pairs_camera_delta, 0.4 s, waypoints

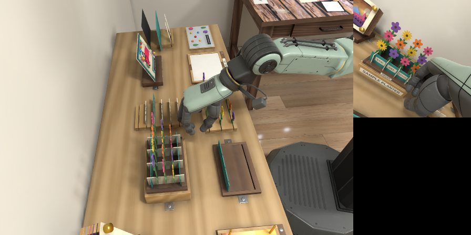R 60 28 701, -2 67 75, -100 0 -3, 13, tips 19 40 149, 31 73 150, 9 72 150, -13 49 79. Base. Camera 658, -6 -66 -75

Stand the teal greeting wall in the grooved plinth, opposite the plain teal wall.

position x=-116 y=-76 z=+85 rotation rx=+0.1 ry=-0.9 rz=-2.1 grip=+1 thumb thumb_x=+0 thumb_y=-1 thumb_z=+0 index index_x=+0 index_y=+0 index_z=+1 middle middle_x=+0 middle_y=+1 middle_z=+0 ring ring_x=+0 ring_y=+0 ring_z=+0 | base forward=+0 left=+0 turn_left=+0.0
